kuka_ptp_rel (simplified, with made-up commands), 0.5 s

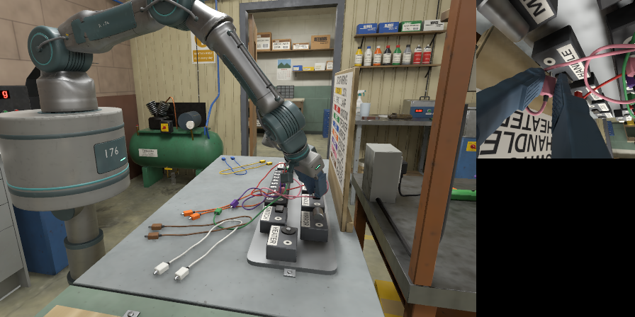R joints 8 72 70 60 37 -101, 768 30 949, 32 49 -81, -72 69 13, 16. Torso joints 411. Base. Camera 735 -749 1237, -22 94 -25, 97 22 -2

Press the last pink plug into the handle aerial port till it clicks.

PTP_REL {A1 0.00, A2 -0.47, A3 0.41, A4 -0.09, A5 0.04, A6 0.10}
GRIP(0.3)
